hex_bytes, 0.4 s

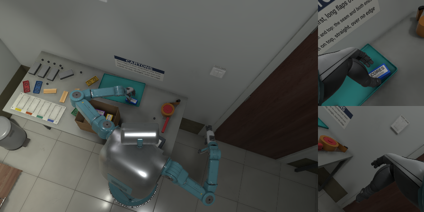R 464 1566 479, 4 94 34, 10 -34 93, 96, tips 15 -12 123, 21 106 124, 4 106 126. L -82 1688 810, 15 96 -22, -40 -14 -91, 52, tips 15 -13 125, 22 -81 126, 4 -80 126. Base. Camera 1758, 7 91 40, 100 -8 0

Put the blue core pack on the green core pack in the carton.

8008008008008008000008008008008008008008008008007EF7F2859800800800747800800800800800800800800800800800800
